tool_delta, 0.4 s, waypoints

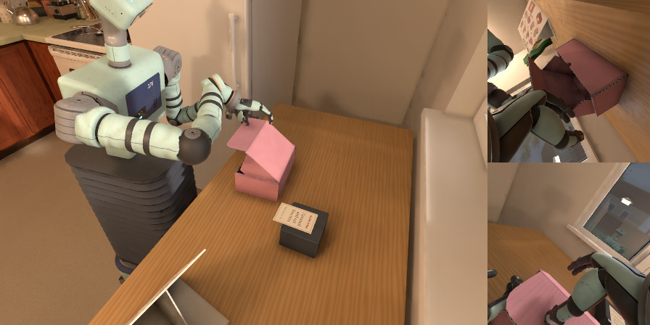R 44 514 859, 31 94 15, 94 -27 -22, 74, tips 12 -4 104, 18 83 105, 3 83 105. L 53 577 955, 95 29 -10, 8 8 99, 25, tips 13 -20 104, 18 -57 105, 3 -57 105. Base. Camera 1497, -1 63 77, 100 2 0

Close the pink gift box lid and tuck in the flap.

R498488511529504507506t500491498i500505499m500504500 L496513549499535492498t500498500i500499500m500499500 B500500500
